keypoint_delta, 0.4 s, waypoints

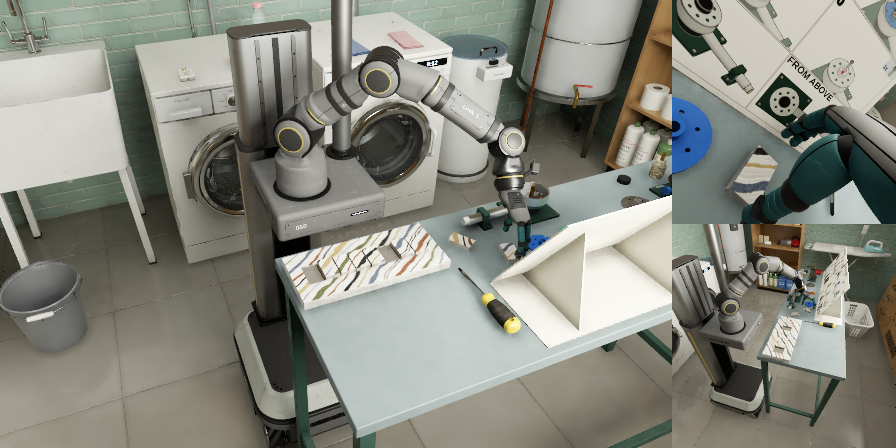R 395 778 955, 0 100 0, 13 0 -99, 76, tips 13 -5 104, 18 84 105, 4 84 105. Base. Camera 823, 0 61 79, 100 1 0

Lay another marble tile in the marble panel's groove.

R499518500503500489501500511t500506500i500495500m500496500 B500500500
